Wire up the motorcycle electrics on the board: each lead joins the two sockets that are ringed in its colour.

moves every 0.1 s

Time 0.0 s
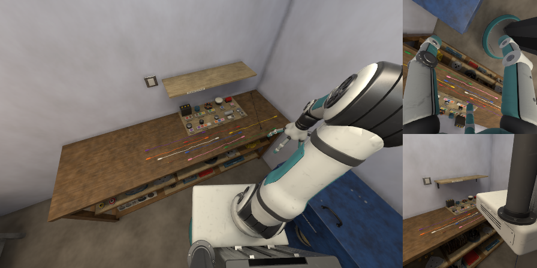C555 R618660347500600500400500496158t500410647i585472647m553573647r447573647l415472647e568535285

R500499499
B504503504
B513509514
B524518528
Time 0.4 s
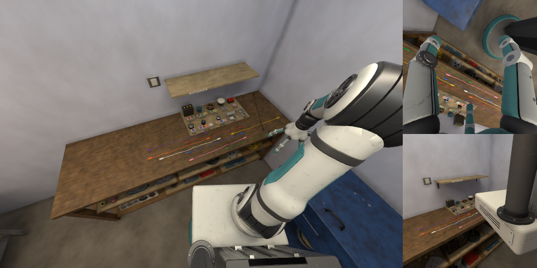C555 R618660348499600500400499496158t500410647i585472647m553573647r447573647l415472647e568535285

B534526539
B540531546
B542531548
B538529545
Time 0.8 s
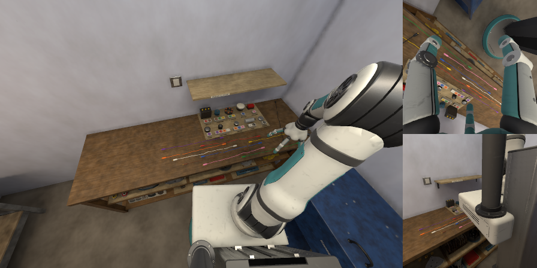C555 R618660347500600500400500496158t500410647i585472647m553573647r447573647l415472647e568535284

B531524537
R501499496 B521516525
B509507512
hold
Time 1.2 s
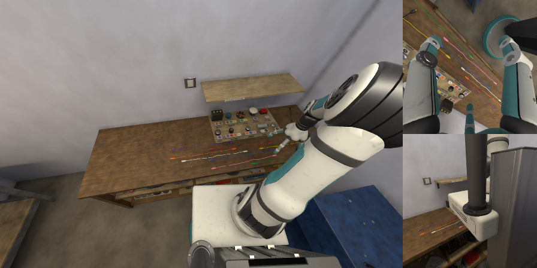C555 R619660346500600499400500496158t500410647i585472647m553573647r447573647l415472647e569534283

hold
hold
hold
hold
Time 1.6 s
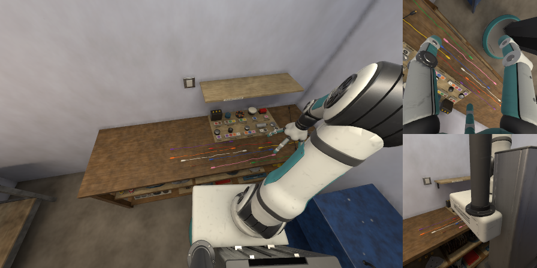C555 R618660347500600500400500496158t500410647i585472647m553573647r447573647l415472647e568535285

hold
hold
hold
R488499502499502500500t500503500i497501500m498498500r502497500l503501500
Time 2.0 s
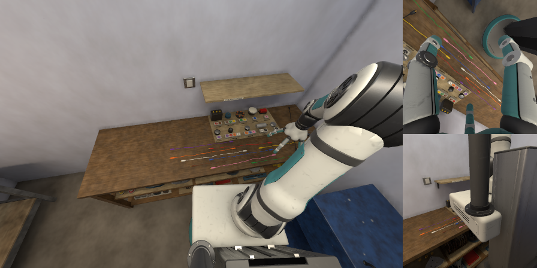C555 R618660347500600500400500497158t500410647i585472647m553573647r447573647l415472647e568535285

R474500505499504501500t500506500i494502500m496495500r504495500l506502500
R461500508498507501500t500509500i491503500m495492500r505492500l509503500
R453499511497510501500t500511500i490503500m494491500r506492500l510503500
R446499513497514501500t500509500i490503500m494491500r506491500l510503500
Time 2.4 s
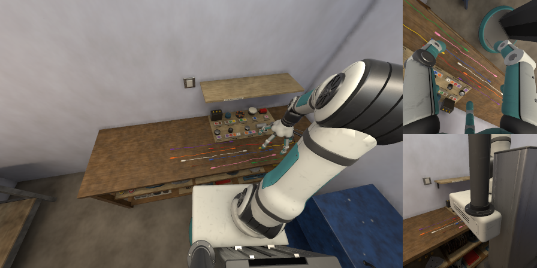C555 R600660351499600496400499509141t500421647i575476647m546563647r454563647l425476647e563534285

R442500513497517500500t500507500i490503500m494491500r506491500l510503500
R441500514496521500500t500505500i490504500m494491500r506491500l510503500
R441501514496523499500t500505500i490504500m493491500r507491500l510504500
R443501514497525498500t500506500i490504500m493491500r507491500l510504500
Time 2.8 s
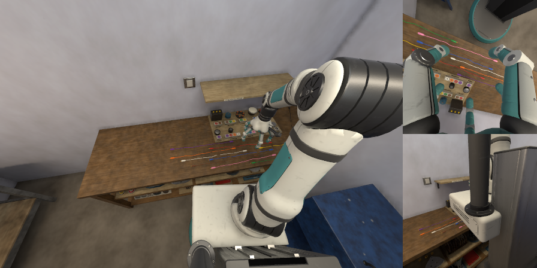C555 R575661357499600491408503540119t500429647i563480647m539553647r461553647l437480647e556533287

R445500512497526498500t500507500i489503500m493491500r507491500l510504500
R448500512497526497500t500508500i489503500m493491500r507491500l511503500
R451500512498526496500t500509500i489503500m493491500r507491500l511503500
R453500511498526496500t500509500i489504500m493491500r507491500l511503500
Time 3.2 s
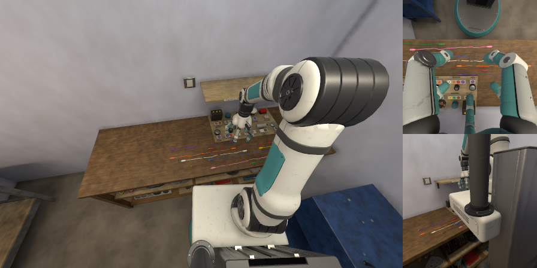C555 R555661362501599487427509568098t500437647i552483647m532544647r468544647l448483647e550534291

R455500510499526496500t500509500i489504500m493490500r507490500l511504500
R457499510500526496500t500509500i489504500m493490500r507490500l511504500
R459500509500526495500t500509500i488504500m493490500r507490500l512504500
R460500509500526495500t500510500i488504500m493490500r507490500l512504500
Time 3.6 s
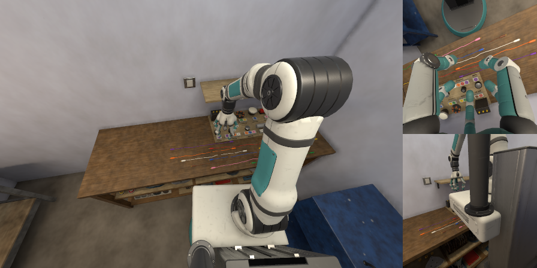C555 R536661366503599485459515590073t500448647i540487647m524533647r476533647l460487647e544536295

R460500509501526495500t500511500i488504500m493490500r507490500l512504500
R461499508502526495500t500512499i488504499m493490499r507490499l512504499
R461499508502526496500t500512499i488504499m493490499r507490499l512504499
R461499508502526496500t500511500i494502500m496495500r504495500l506502500
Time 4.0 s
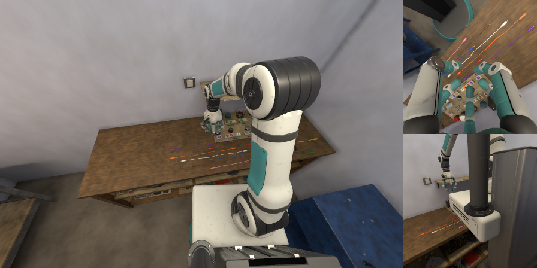C555 R518661370506599485497515599045t500462646i526492647m516522647r484522647l474492647e537539300

R461499508502526496500t500511500i495501500m497496500r503496500l505501500
R461500508503526496500t500511500i496501500m498497500r502497500l504501500
R461499508503526496500t500511500m498497500r502497500
R461499508504526496500t500509495i484505492m490487492r510487492l516505492
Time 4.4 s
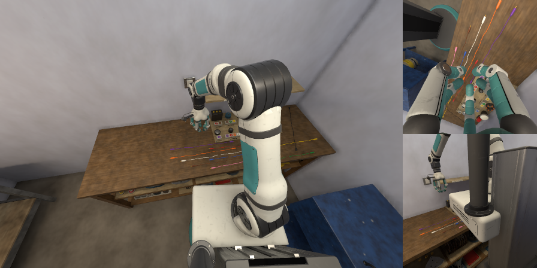C555 R501661374508599486536510593029t500475647i520493647m513517647r487517647l479493647e529543304

R460499508504526496500t500501500i499500500m499499500r501499500l501501500
R459499508504526497500t500501501l499500501
R458499508505526498500t500506498i493502496m496494496r504494496l507502496
R455499508505526498500t500521488i474509481m484477481r516478481l527508481
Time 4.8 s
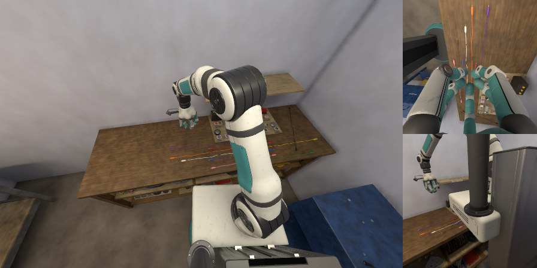C555 R480661378508599490572501569014t500482644i513496643m508511643r492511643l487496643e521548307

R453499508505526499500t500500501i503499501m502503501r498503501l497499501
R450500509506526500500
R448500510507525501500i512498506m507509505
R448499510506523502500m503505503
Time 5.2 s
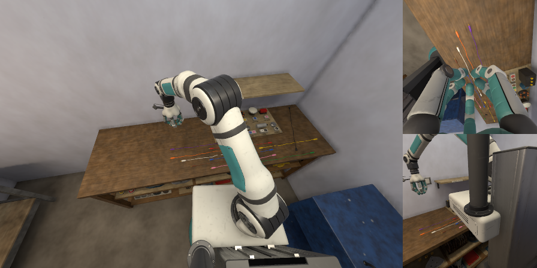C555 R460662382507600495591496541021t500481646i517494645m511515645r489515645l483494645e511555311

R451499509505520502500m501502501
R460499507505514503500
R471499504504509503500
R485498502502505502500
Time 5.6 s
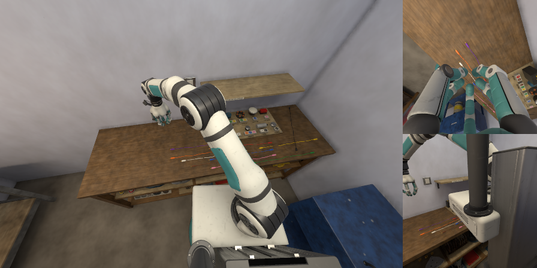C555 R442662385503600500598497519024t500480647i519494646m512516646r488516646l481494646e503563313

hold
hold
hold
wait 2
R502498498
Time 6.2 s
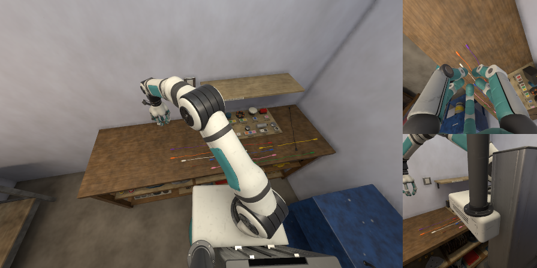C555 R441662386503600500598497518024t500480647i519494646m512517646r488516646l481494646e503563313

hold
R502498498
hold
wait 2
R502501499
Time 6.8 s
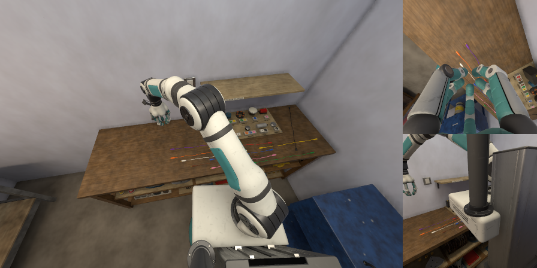C555 R441661385503600500598497518024t500480647i519494646m512517646r488516646l481494646e503563313

R502504499e499507500
R502509498e499512500
R501513498e499517500
R501517499e499520500
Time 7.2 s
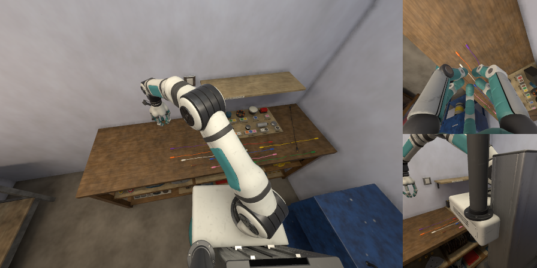C555 R441662385503600500598497518024t500480647i519494646m512517646r488516646l481494646e503563313

R501521499e498523501
R501524499e498524502
R501523499e498523501
R502520499e499522501
